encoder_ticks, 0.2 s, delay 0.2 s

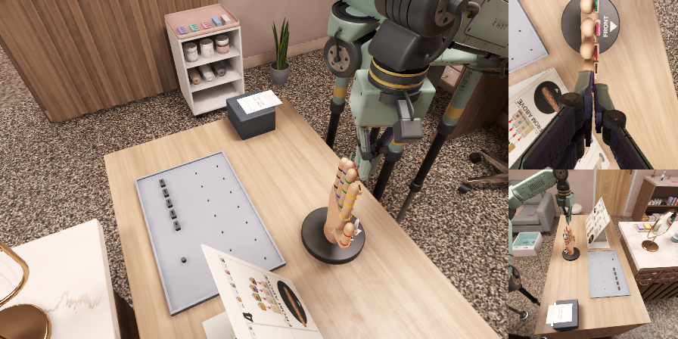R joints -103 112 64 92 65 113 -61, 507 363 285, 1 0 -100, -88 47 0, 1. Torso joints 609. Base. Camera 815 594 658, -30 -61 -74, -88 47 -3
872,3320,2775,3100,2789,3331,1352,1,609,0,0,2048

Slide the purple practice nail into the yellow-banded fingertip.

865,3316,2796,3111,2790,3315,1363,0,610,0,0,2048
